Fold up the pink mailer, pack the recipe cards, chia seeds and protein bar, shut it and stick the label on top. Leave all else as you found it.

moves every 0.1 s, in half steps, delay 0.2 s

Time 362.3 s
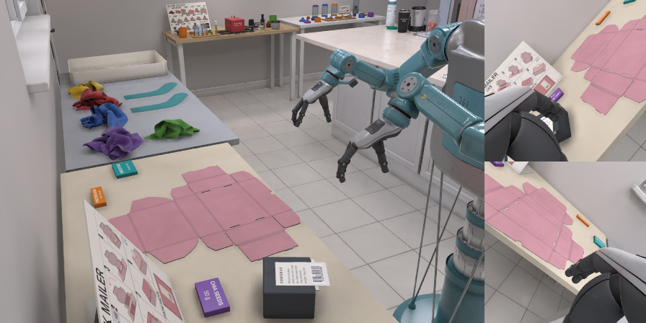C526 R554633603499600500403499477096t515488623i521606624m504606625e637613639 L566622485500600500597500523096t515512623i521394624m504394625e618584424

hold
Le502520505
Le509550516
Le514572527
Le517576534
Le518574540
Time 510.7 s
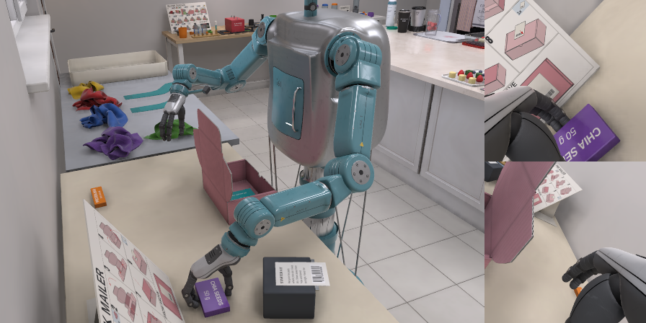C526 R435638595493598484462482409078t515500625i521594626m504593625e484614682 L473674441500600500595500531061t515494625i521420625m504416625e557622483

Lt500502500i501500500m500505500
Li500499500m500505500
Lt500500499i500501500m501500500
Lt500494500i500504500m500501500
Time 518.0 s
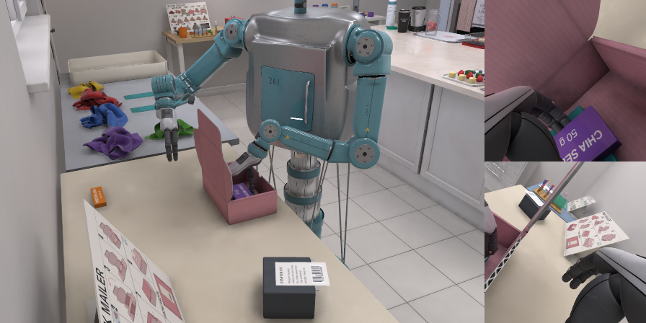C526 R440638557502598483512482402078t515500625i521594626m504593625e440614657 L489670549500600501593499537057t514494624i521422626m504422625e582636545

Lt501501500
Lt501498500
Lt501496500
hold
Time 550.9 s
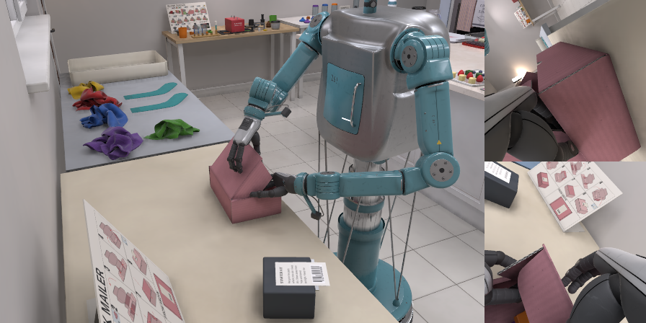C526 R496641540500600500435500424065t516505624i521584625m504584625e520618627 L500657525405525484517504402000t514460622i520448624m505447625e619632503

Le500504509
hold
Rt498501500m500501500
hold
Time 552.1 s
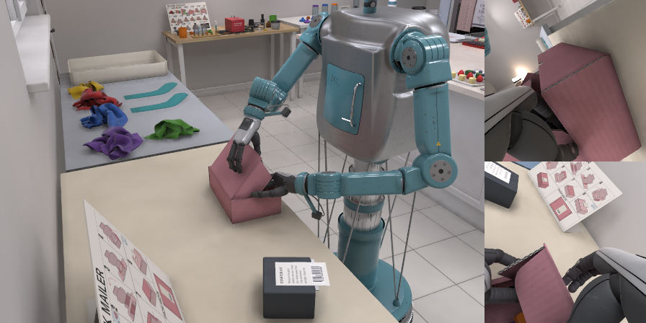C526 R496641540500600500435500424068t517502624i521585625m504586625e520618627 L501656524405525484517504402002t514461622i520445625m505445625e620633507

Rt498502500 L586484516502502495500t501506502
Ri500500501 L581480499504500489500t501509501i501491501m499491500
L569472474505498482500t501508501i501493501m499494501
L551462438505494476500
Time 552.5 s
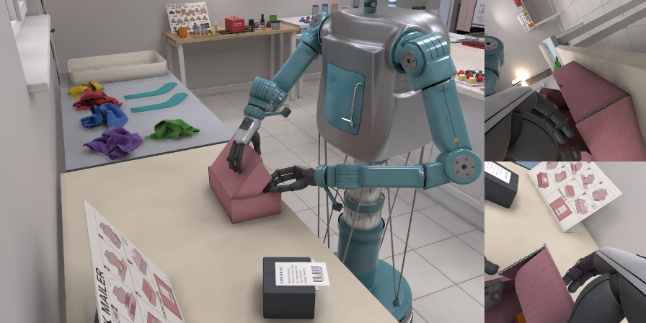C526 R496641540500600500435500424068t517502624i521585625m504586625e520618627 L517653528406530486516504401017t514468623i520437624m505436624e635629504

Rt498504501i500498500m500499500 L531462427504492474500
Rt498506501i500496499 L512478453e507474471
Rt499508501i500496499m500498500 L502492484502498495500e502496495
Rt499509501i500496500 L499500498
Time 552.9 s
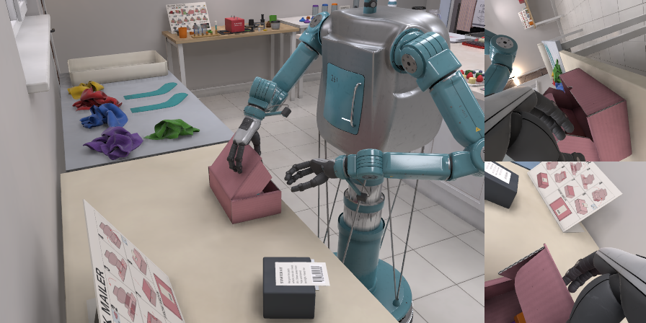C526 R496641540500600500435500424069t517502624i521585626m504586625e520618627 L529647518412544484520504402030t515476624i521431625m504430625e644618493

Rt499507500
Rt499505500
Rt499503500i500497500
Rt499502500i500498500
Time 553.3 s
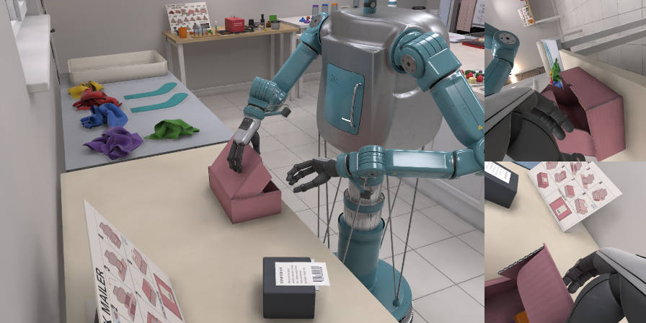C526 R496641540500600500435500424064t517505625i521584625m504584625e520618627 L529646516413547483521505402031t515476624i521431625m504430625e645617492

Rt499501500i500499500 L498502501
Rm500501500
L499502498
Ri500499500
hold
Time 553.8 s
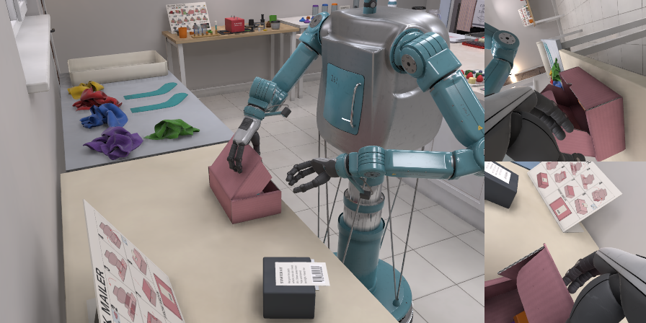C526 R496641540500600500435500424065t516504624i521584626m504584625e520618627 L529646516413547483521505402031t515476624i521431625m504430625e645617493

R500504500t500503500i500498500
R509516505491498509500
R522530510479500518500
R529542516475500522500t499503500
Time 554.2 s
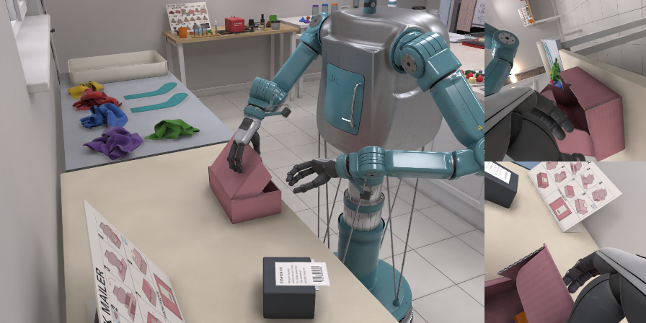C526 R496641540500600499435499424066t517504624i521584625m504585625e520618627 L529647516413547483521505402031t515476624i521431625m504430625e645617493

R529544516473500523500t499502500i500499500
R528542514476498520500
R527536512481498515500e535526550
R521524508489498509500t499504500i501495500m500499500e523514531
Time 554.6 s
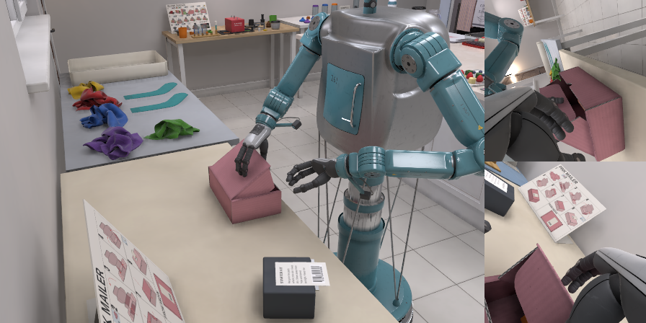C526 R501648542484597481437475426068t517503624i520587625m504585625e527627638 L529647516413547483521505402031t515476624i521431625m504430625e645617493

R512514503t499506500i501491500m500497500e510506513
Rt499508500i501490500m500496500e502502504 L500500500
Ri500492500
Rt499506500m500497500
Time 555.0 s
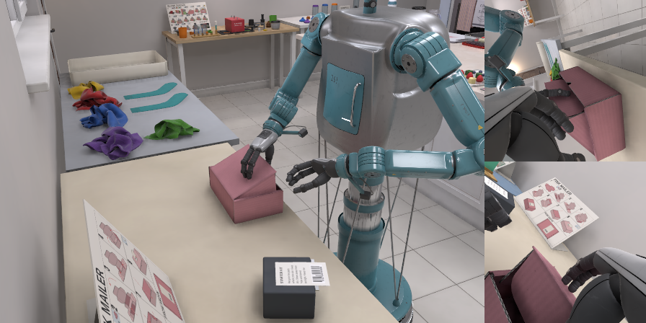C526 R503651543478594474439466428069t517503624i521588625m504586625e532630645 L529647516413547483521505402031t515476624i521431625m504430625e645617493

Rt499504500i500494500m500498500
R504504500503500497500t499503500i500496500m500499500
R514504502511496491500t500501500i500499500
R523502503519492485500t500499500i500501500m500501500
R525504502525492478500t500499500
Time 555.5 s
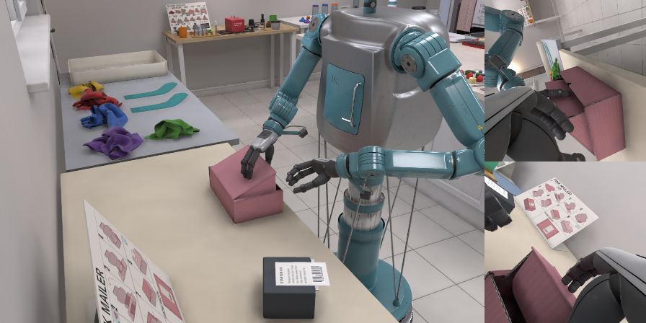C526 R503651543478594474439466428067t517504624i520587625m504586625e532631645 L529647516413547483521505402031t515476624i521431625m504430625e645617493

R523510503529496476500
R521518504527498477500
R521524502524498480500t497507501i501495501m501497501
R514526502516498486500t498511501i501493501m500496500
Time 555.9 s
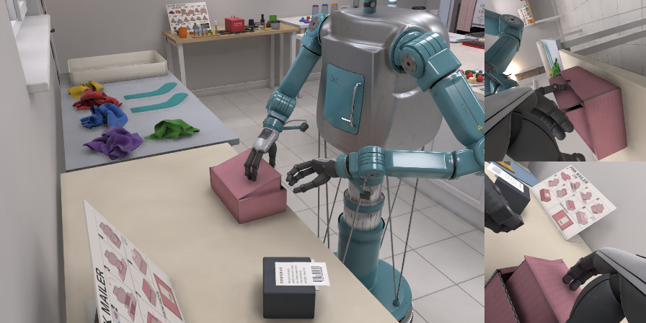C526 R507651544489598485439482423075t518501624i520591625m504590625e529628640 L529647516413547483521505402031t515476624i521431625m504430625e645617493

R508514503t499511500i500493500m500496500
R503486507503500497500t499499500i500502500m500498500
R503460512t500495500
R500440511
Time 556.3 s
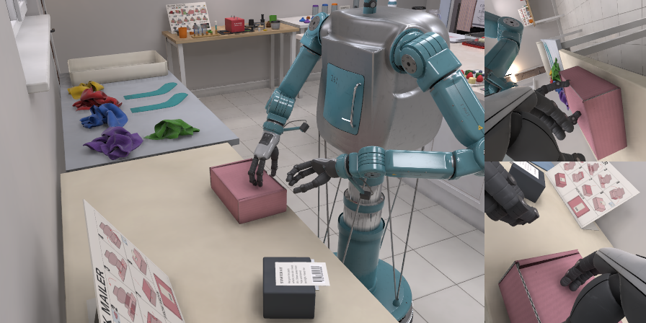C526 R511655545499600498438498421061t516511625i521584626m504589625e529627636 L529647516413547483521505402031t515476624i521431625m504430625e645617493

R500444511
R501464506
hold
hold
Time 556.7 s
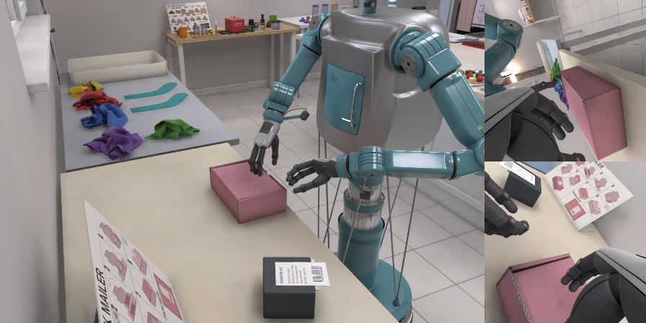C526 R511646548501600499438500421067t515506625i521588626m504588625e526626635 L529647516413547483521505402031t515476624i521431625m504430625e645617493

hold
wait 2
R502498499
hold
hold
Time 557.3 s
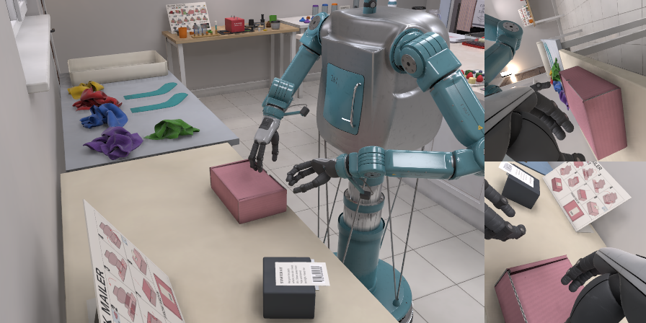C526 R511644548501600499438500421067t515506625i521588626m504588625e526625635 L529647516413547483521505402031t515476624i521431625m504430625e645617493

R497500508500498500500t500499500i500501500
R477496541497494503500t500505500i500495500m500494500e483496551
R454490579494488505500t500510500i500489500m500488500
R443488602492486506500t500510500m500488500
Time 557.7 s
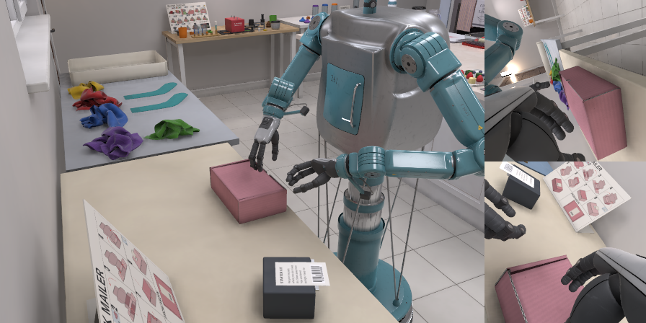C526 R511644549500600499439500421067t515506625i521588626m504587625e526625635 L529647516413547483521505402031t515476624i521431625m504430625e645617493

R442488605493484503500t500510500i500489500m500488500
R443486602493484503500t500509500i500488500m500493500
R443486602491486504500t500510500i500494500m500495500
R441486603492486506500t500504500i500495500m500496500
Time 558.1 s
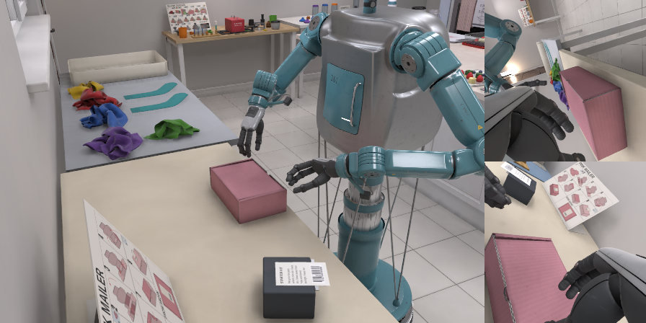C526 R499641569497600494448493415041t516517625i521575626m504573625e522623657 L529647516413547483521505402031t515476624i521431625m504430625e645617493

R441488603492486506500t500504500
R443488602492486506500t500504499i500495499
R446488596493486503500t499502500i500499500
R464490562
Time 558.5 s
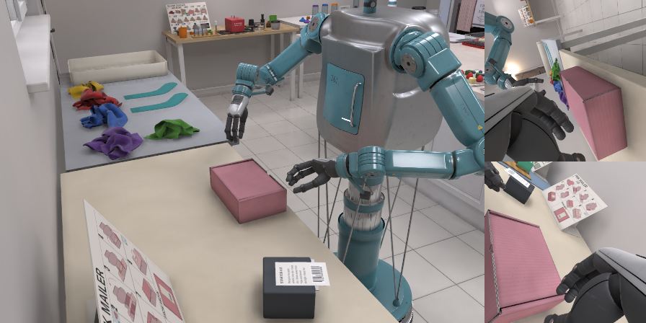C526 R487638590494599487457486411028t516524625i521568626m504568625e522614682 L529647516413547483521505402031t515476624i521431625m504430625e645617493

R486496522498496501500
hold
hold
hold
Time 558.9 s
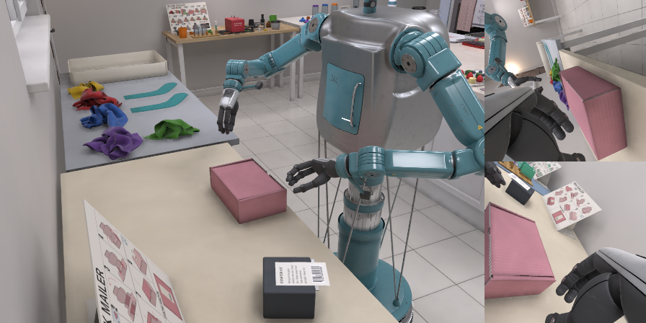C526 R481637601493598484463482409027t515526625i521567626m504568625e524605694 L529647516413547483521505402031t515476624i521431625m504430625e645617493

B499504501
R500500500 B495515502
B489530503
B486539503
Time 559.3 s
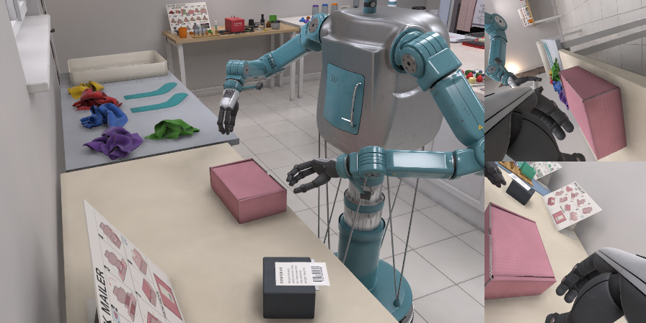C526 R482637600493598484463482409027t515526625i521567626m504568625e525605694 L529646515413547483522504402031t515476624i521430625m504430625e645617492

B486537503
B490525503
hold
hold
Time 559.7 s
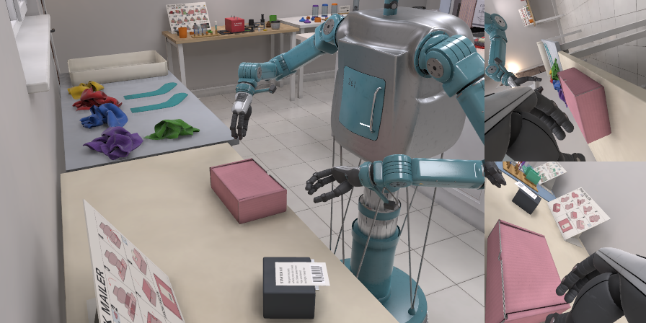C526 R493637586493599484464483408027t515526625i521567626m504568625e534605682 L542647502413546482522505403031t515476624i521430625m504430625e656617481

hold
hold
hold
hold
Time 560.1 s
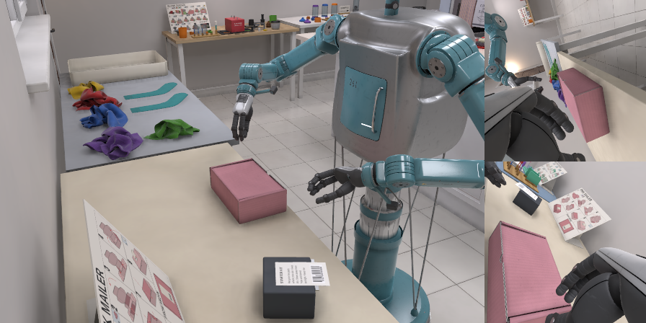C526 R493637586493598484464483408027t515526625i521567626m504568625e535605680 L542647502413547482523505403031t515476624i521430625m504430625e658617480

hold
L501496478509492491500
L502492455518482481500
L501492443521478478500
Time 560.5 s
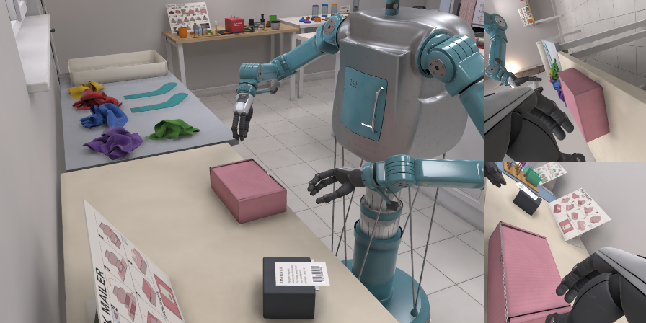C526 R493637586493598484464483408027t515526625i521567626m504568625e535605680 L542647502413547482523505403031t515476624i521430625m504430625e658617480

L499492444522478479500
L501492443522476479500
L500492441522476481500
L500492441521476484500
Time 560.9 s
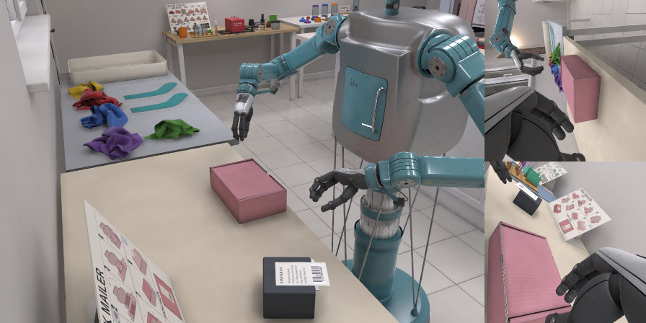C526 R493637586493598484464483408027t515526625i521567626m504568625e535605680 L543645490425562478539515409031t515476624i521430625m504430625e657615477

L500492441521474484500e492496492
L502494440522474486500
L502494440524472489500
L501494438525472491500
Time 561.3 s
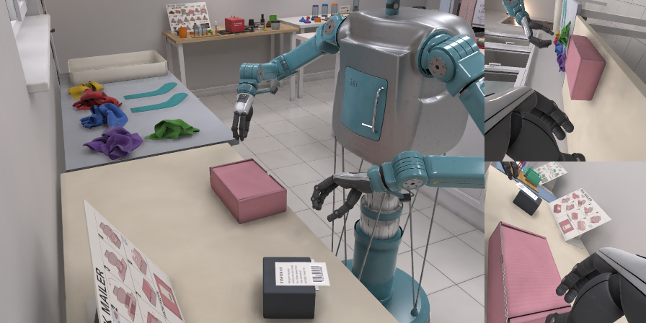C526 R493637586493598484464483408027t515526625i521567626m504568625e535605680 L543644479436573477554522419031t515476624i521430625m504430625e656613474

L501492438525474493500
L502494440526474495500
L502494440527474497500
L502494440526474499500
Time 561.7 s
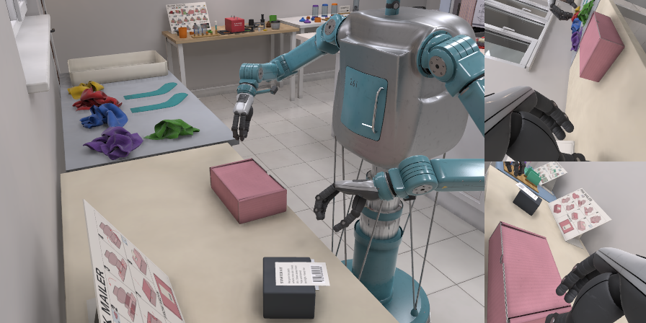C526 R493637586493598484464483408027t515526625i521567626m504568625e535605680 L544643465446582480572532438031t515476624i521430625m504430625e655612473

L503494442527474501500
L504496441528476503500
L505496443528478505500
L503496444529478507500
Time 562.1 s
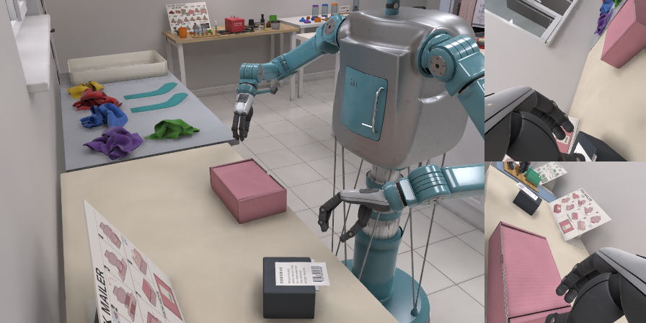C526 R493637586493598484464483408027t515526625i521567626m504568625e535605680 L545642453450586487581542460031t515476624i521430625m504430625e654612472

L503496444529478507500
L503498444531478506500
L503496448528480505500
L502498466519488503500
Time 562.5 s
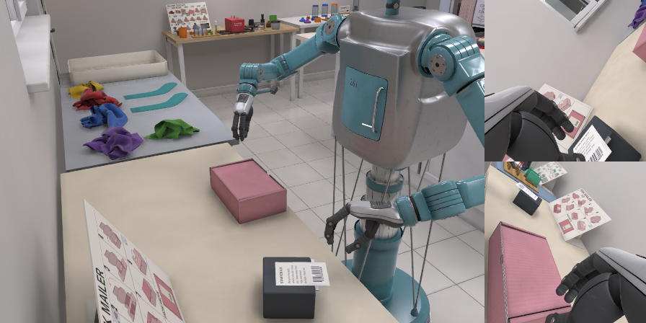C526 R493637586493598484464483408027t515526625i521567626m504568625e535605680 L545641441448585498584551483031t515476624i521430625m504430625e651614473

hold
hold
L498500501498500501500
L500500500
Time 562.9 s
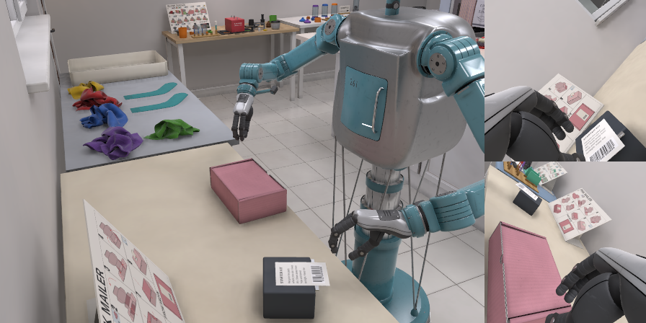C526 R493637586493598484464483408027t515526625i521567626m504568625e535605680 L546641436446584504584554495031t515476624i521430625m504430625e649615472

hold
L503510501500500509500t500498500m500501500
L504528505502498523500t501494499i500503499m500502499
L505542506503498536500t500499500i500500501m500501500
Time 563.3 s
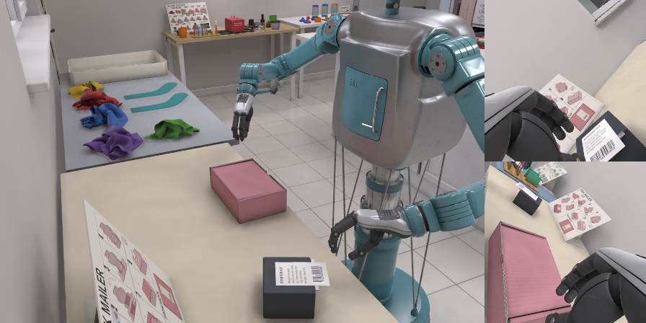C526 R493637586493598484464483408027t515526625i521567626m504568625e535605680 L546641436445584503583555494031t515476624i521430625m504430625e649615472

L506546504502498539500i500500501
L504548505502498539500
L504548505502498539500
L492546506501498537500t500499500i500503499
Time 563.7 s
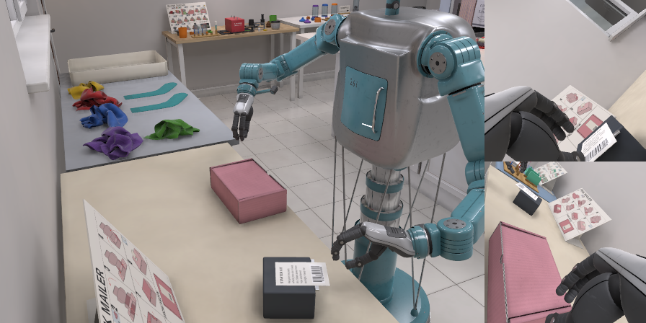C526 R493637586493598484464483408027t515526625i521567626m504568625e535605680 L546649437427568504568573496028t515474624i521431626m504431625e644626483

L472542506500500529500t500495499i500505498m500502499
L457530506499500518500t500499500i500501500m500501500
L453516503t500498500i500502500m500501500
L466506502501500502500t500495499i500504500m500502500
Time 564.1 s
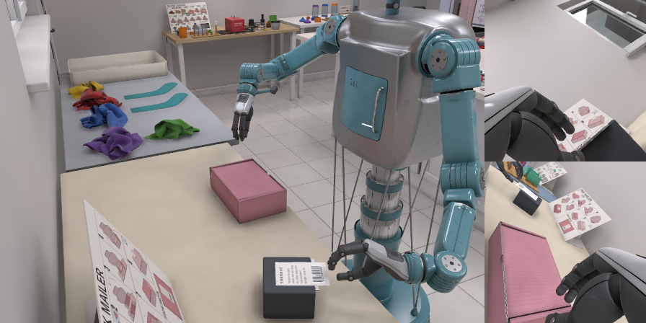C526 R493637586493598484464483408027t515526625i521567626m504568625e535605680 L542657438413548504548588498024t515472624i521435624m504432625e630631490

L485502500t500500501i500501500m500502500
Lt500499500i499500500m500501500
Lt500496499i500502499m500502499
L500500500t500497500i500504500m500504500
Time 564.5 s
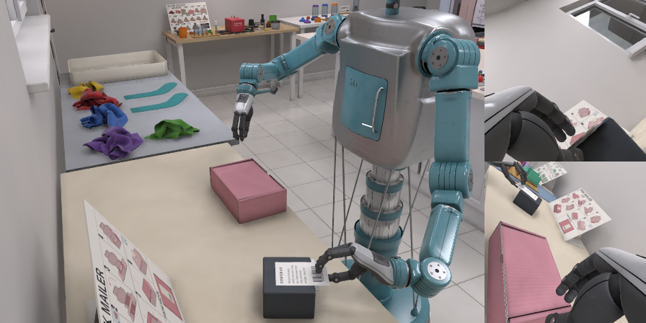C526 R493637586493598484464483408027t515526625i521567626m504568625e535605680 L536658439411546504546589498020t515470624i521436625m504434625e622631488

Lt500497501i500503501
Li500502501m500504501
Lt500497500i500504500m500504500
Lt500495500i500506500m500505500
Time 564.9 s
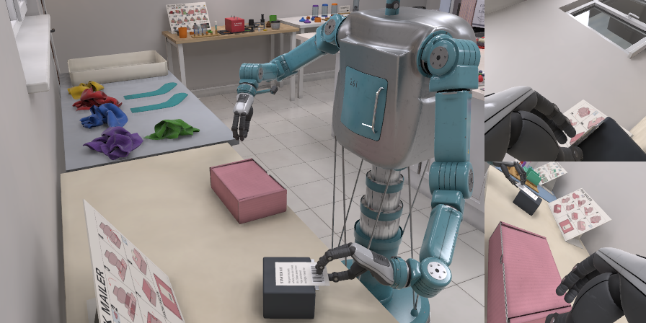C526 R493637586493598484464483408027t515526625i521567626m504568625e535605680 L536658438412547504546589498014t515467624i521439625m504437625e622631488

Lt500495500m500505500
Lt500495500i500505500m500505500
Lt500495500i500506500m500505500
L504492500t500495500m500505500
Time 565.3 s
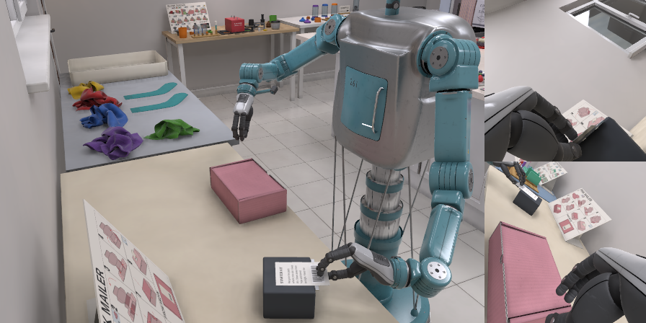C526 R493637586493598484464483408027t515526625i521567626m504568625e535605680 L536658438412547504546589498003t515462625i521444626m504443625e623631488

L513480499t500497499i500503499m500501500
L517466499t500493497i500505497m500501498
L523448498t501489496i499507497m500502498
L517436499t501489496i500503498m500503498
